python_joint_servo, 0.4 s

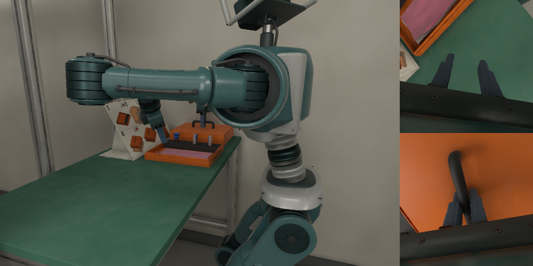R joints 89 83 -99 81 92 -79 -3, 403 -568 87, 1 1 -100, 0 -100 -1, 13. L joints 94 33 -96 115 -80 59 113, 374 -9 161, -5 -47 -88, -58 74 -35, 40. Torso joints 396. Base. Camera -37 784 389, 31 -92 -24, -95 -32 0
right.servo_j([1.548, 1.454, -1.726, 1.406, 1.606, -1.382, -0.051])
right.gripper.move(0.013)
left.servo_j([1.638, 0.577, -1.668, 2.000, -1.400, 1.023, 1.975])
left.gripper.move(0.040)
torso.move(0.396)
base.move(0.000, 0.000, 0.000)

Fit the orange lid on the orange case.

right.servo_j([1.673, 1.473, -1.583, 1.469, 1.580, -1.643, -0.002])
right.gripper.move(0.000)
left.servo_j([1.638, 0.578, -1.668, 2.002, -1.400, 1.023, 1.975])
